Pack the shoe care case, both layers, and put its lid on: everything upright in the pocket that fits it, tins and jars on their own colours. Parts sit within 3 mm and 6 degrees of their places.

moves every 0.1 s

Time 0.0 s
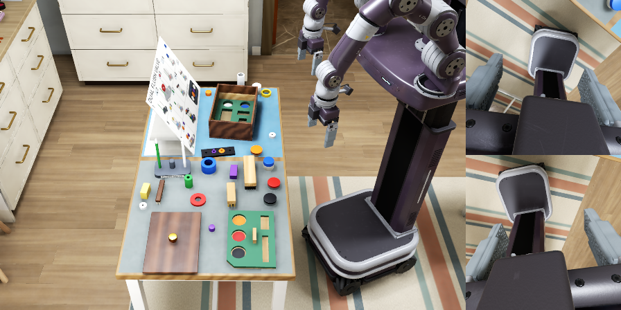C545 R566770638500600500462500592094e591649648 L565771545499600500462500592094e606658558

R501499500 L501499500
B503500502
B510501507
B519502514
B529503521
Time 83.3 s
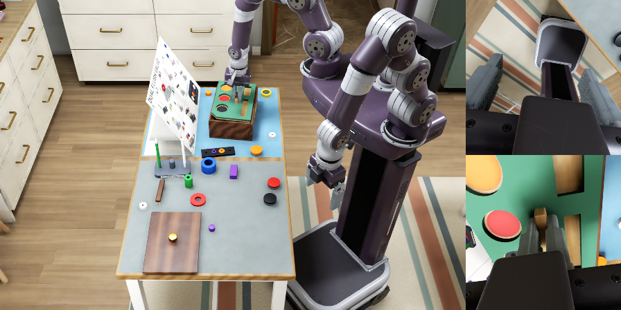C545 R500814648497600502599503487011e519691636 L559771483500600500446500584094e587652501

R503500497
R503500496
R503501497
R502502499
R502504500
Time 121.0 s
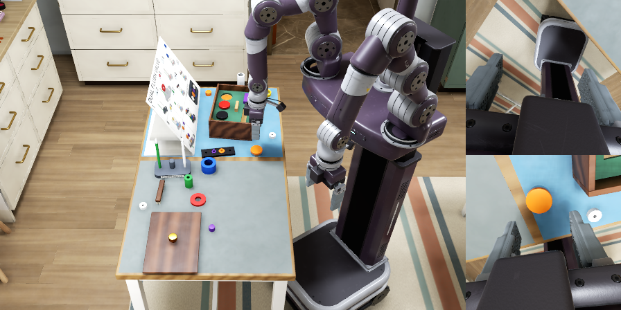C545 R518819599501600501513499599061e524690600 L559771483500600500446500584094e586652501

R501538492
R500529498
R500519500499501500503
R500511500
R500506501
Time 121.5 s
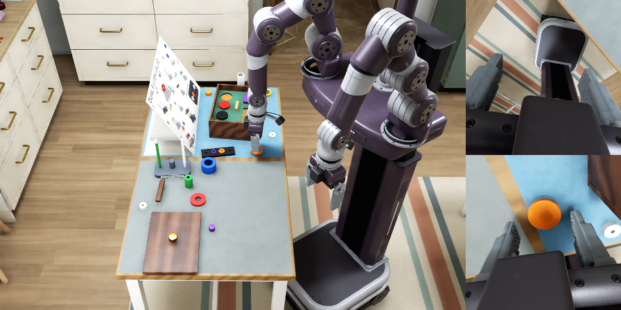C545 R518831598501600500514500599064e526704599 L559771483500600500446500584094e586652501

hold
hold
hold
hold
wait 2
R502507500500500500500
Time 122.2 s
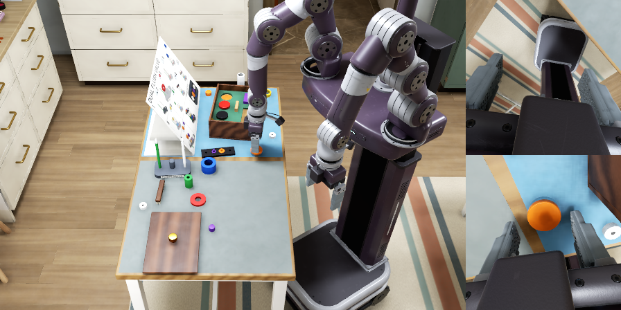C545 R518831598501600500514500599064e526705599 L559771483500600500446500584094e586652501

R502515500
R502518500e487517499
R501515500e485514499
R501510500
R501505500
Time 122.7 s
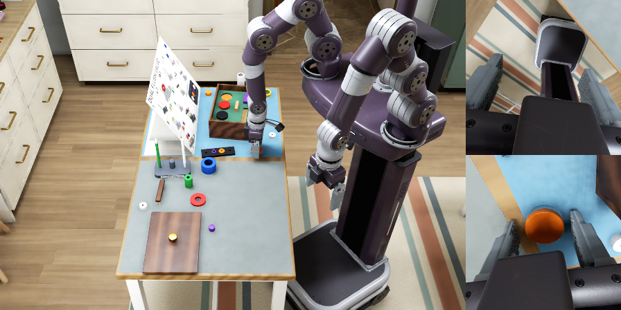C545 R518839598501600500514500599064e521713599 L559771483500600500446500584094e587652501

R501501500
hold
hold
R501500500500500501474
Re497500500
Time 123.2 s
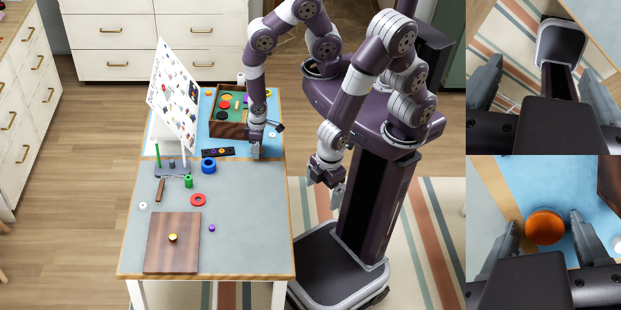C545 R518840598501600500514500599050e521713598 L559771483500600500446500584094e587652501

hold
R501499501
R500493501
R500484500e497484500 Le499500500
R499471501e494472501 Le498500500
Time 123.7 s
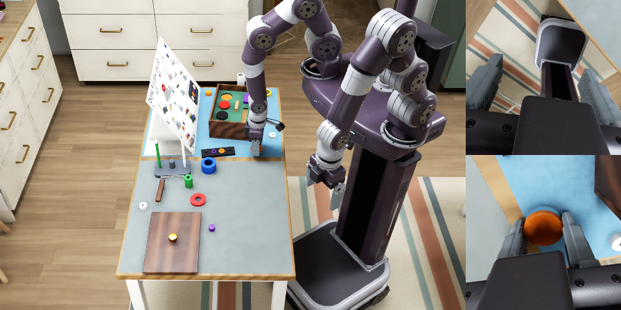C545 R518837598500600500514500599044e520710599 L559771483500600500446500584094e587652501

R495458503
R489451509
R481452516e518457516
R476460526e518468521
R473471536
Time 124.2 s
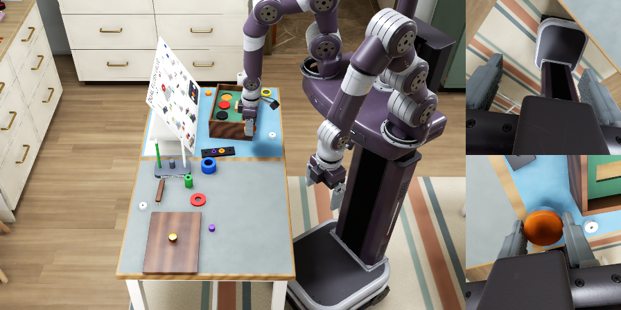C545 R511815605500600500514500599044e525689604 L560771483500600500446500584094e586652500

R475482546
R480492553
R486497557
R492499558501500500500
R494500559
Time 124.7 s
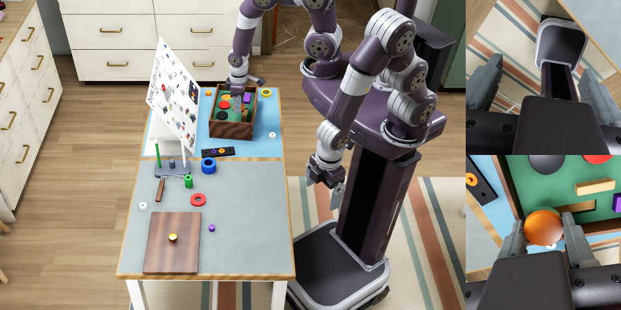C545 R501810631500600499514501599044e525688622 L559771483500600500446500584094e586652500

R495501559
R491503558501500500500
R486506555
R482509549
R481513539
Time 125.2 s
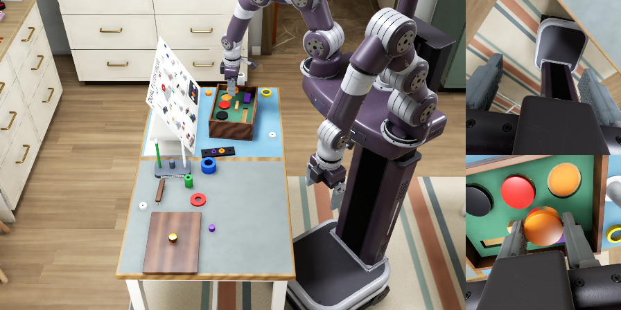C545 R495812660501600499514501599044e524696638 L559771483500600500446500584094e586652500

R484515526
R490516514
R496513506
R499509502
R501504500
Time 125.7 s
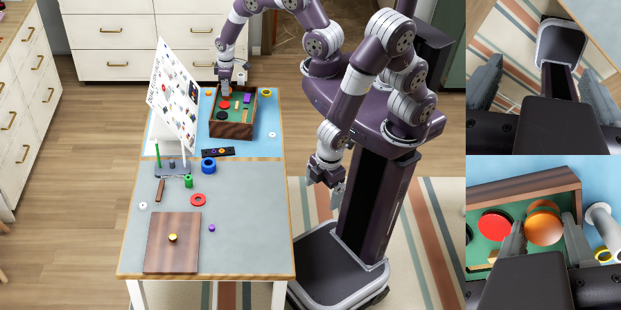C545 R490819667501600500514500599044e520705643 L559771483500600500446500584094e586652500

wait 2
R501499500
hold
R501500500500499501500
R501501500501499502500
R501503500502500502500
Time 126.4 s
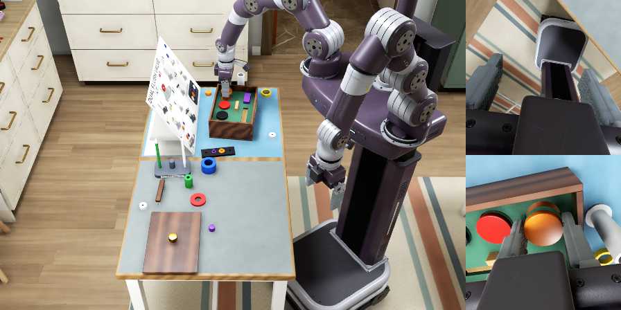C545 R490821668499600500513500599044e520706643 L559771483500600500446500584094e586652500

R501503500503500503500
R501503499502500503500
R501503499502500502500
R501503500
R501503500
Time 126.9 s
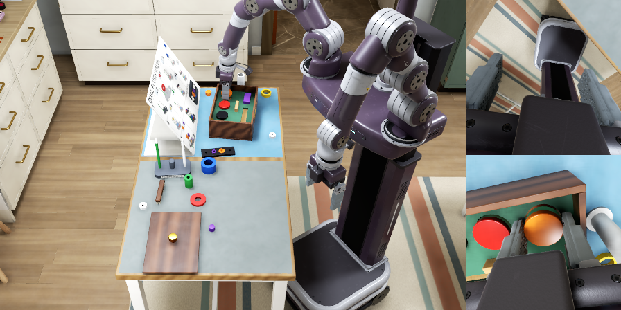C545 R490823667496600504514497599044e521707642 L559771483500600500446500584094e586652500

R501501500500500501500
R502500498
R503500498
R502501499499500499500
R501502500498500498500
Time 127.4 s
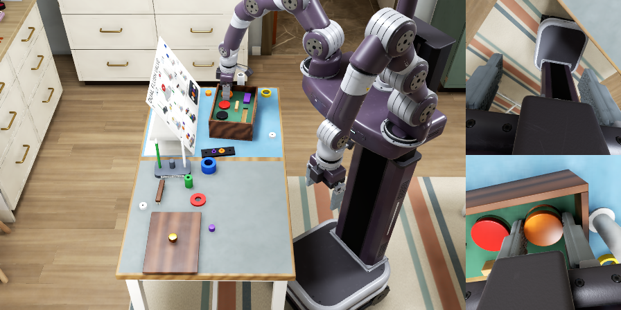C545 R490824667496600503513497599044e521708643 L559771483500600500446500584094e586652500

R500502500497500496500
R500502500497500496500
R500501501
R501501500
hold
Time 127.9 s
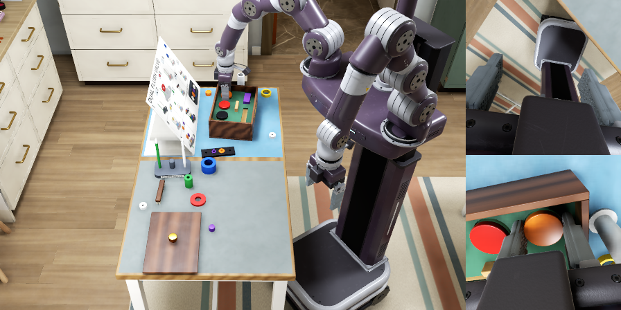C545 R490825668500600500513500599044e519710644 L559771483500600500446500584094e586652500

hold
hold
R501499500
hold
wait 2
R501499500500500500510
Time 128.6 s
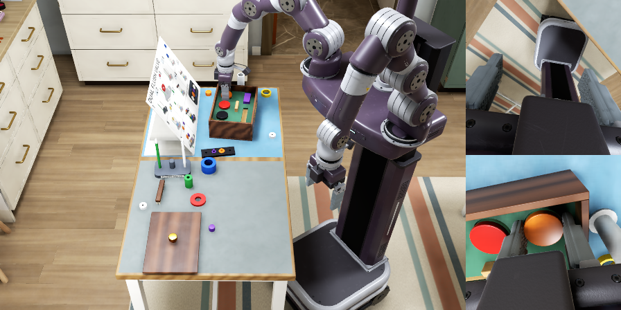C545 R490825668500600500513500599044e519710644 L559771483500600500446500584094e586652500

R501499500500500500506
hold
hold
R501498499
R501491499
R501480498
